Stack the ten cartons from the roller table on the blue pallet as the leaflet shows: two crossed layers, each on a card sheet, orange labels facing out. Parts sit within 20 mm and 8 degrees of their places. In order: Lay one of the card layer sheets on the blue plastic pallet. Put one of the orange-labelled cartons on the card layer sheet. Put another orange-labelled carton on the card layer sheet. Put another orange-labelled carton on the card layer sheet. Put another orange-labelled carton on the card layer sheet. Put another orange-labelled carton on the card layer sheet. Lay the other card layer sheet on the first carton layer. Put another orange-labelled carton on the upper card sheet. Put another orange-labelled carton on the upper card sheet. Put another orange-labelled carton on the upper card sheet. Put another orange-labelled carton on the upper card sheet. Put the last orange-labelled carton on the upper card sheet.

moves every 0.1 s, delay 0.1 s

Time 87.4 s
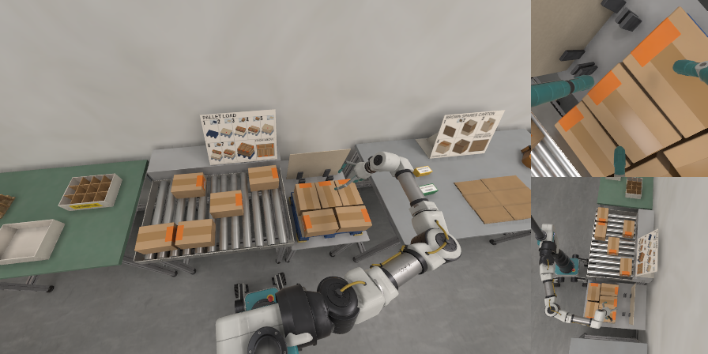C557 R604731404477592530532537412113t500464700i565538700m432539700e630662293 E488557

R467482565502513495500t500512500e461505562
R467482565502513495500t500512500e455502562
R467483564502513495500t500503499i494496501m506496501
R469484560502512495500t500511496i477487501m523486502
R473486551502511495500t500503501i498498500m503498500
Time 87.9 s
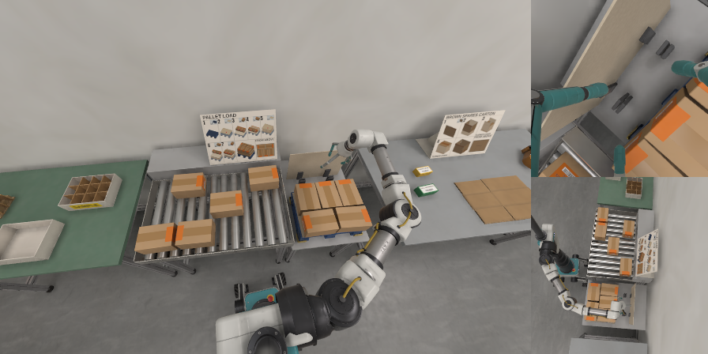C557 R591723433489593535517537408088t500480698i555532701m442534701e610662319 E488557

R480489538502508496500t500501502i501500499m499500499
R487492523502505497500t500498502i501500499m499501498
Ri491495499m508496499
R498498502501501499500i490495500m510495500
Ri490494500m511494500
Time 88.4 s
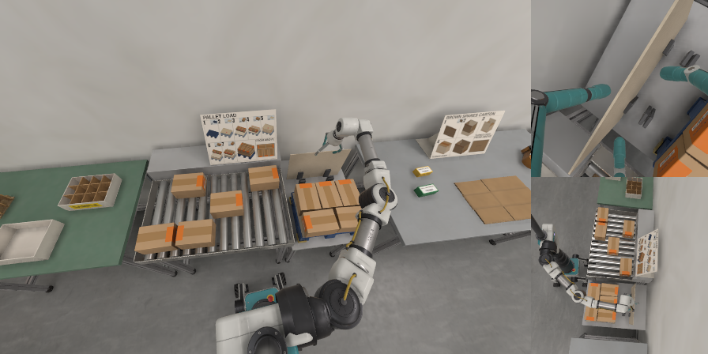C557 R586721444495593537511537408076t500482700i548527700m449530699e599659328 E488557

Ri490494500m510494500
Ri490494500m510494500
R499498498i489494500m510494500
Ri489494500m510494500
Ri489494500m510494500
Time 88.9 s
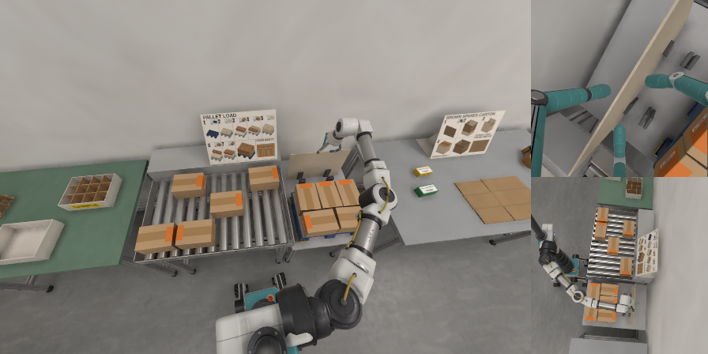C557 R586721445496593537511538408050t500482700i531518700m466520700e599659328 E488557

Ri489494500m510494500
Ri489494500m510494500
Ri495497500m511494500
Ri495497500m504497500
Rt500512496i486492495m513493496
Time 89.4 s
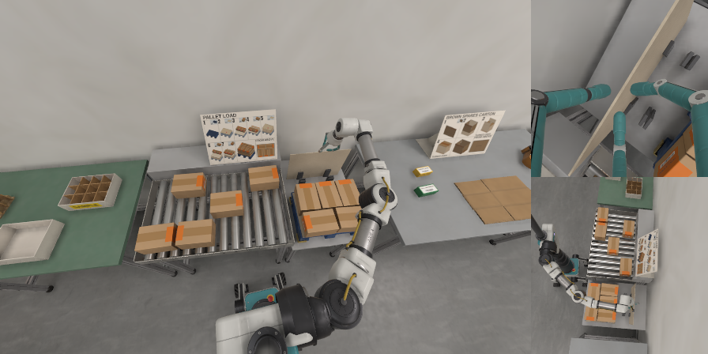C557 R586721445495593537511538408028t500482700i518510700m481511700e599659328 E488557

R497505499t500500499i498499500m503498500
R495513500t500496501
R493521501
R493525501
R494525500
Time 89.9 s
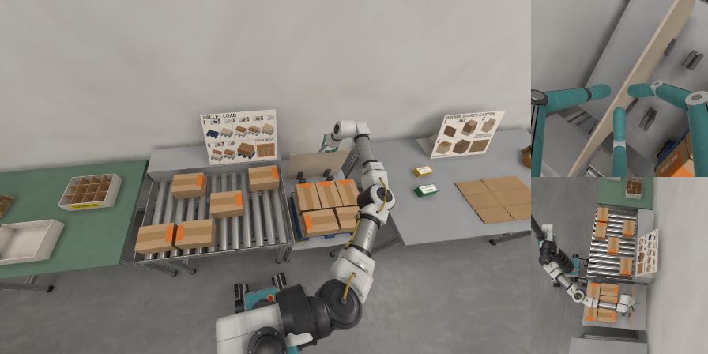C557 R585728445495593537511537408024t500482699i516509700m484509700e598662329 E488557

R496523500
R498520499
R499516500
R499510499
hold
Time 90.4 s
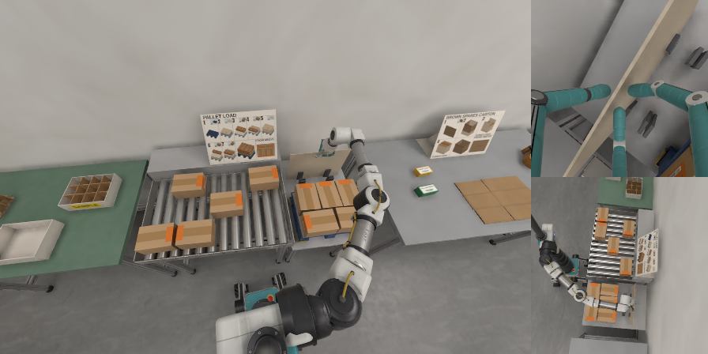C557 R584736446495593537511537408024t500482699i516509700m484509700e597666329 E488557

R499499498
Rt500502500i498499500m502499500
Rt500505500i496497500m504498500
Rt500505500i495497500m504498500
Rt500505500i495497500m504497500
Rt500505500i495498500m504497500
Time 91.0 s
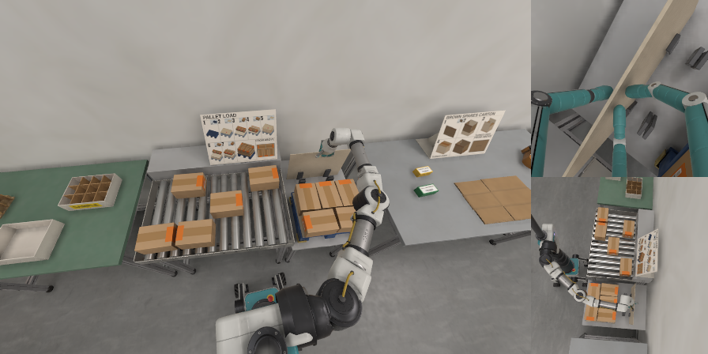C557 R584737446495593537511538408014t500487699i511506700m488507700e596666329 E488557

Rt500505500i495497500m504498500
Rt500501500i495497500m505498500
Ri495496500m505497500
Rt500500499i495496499m505497499
Rt500504499i497497498m502498499
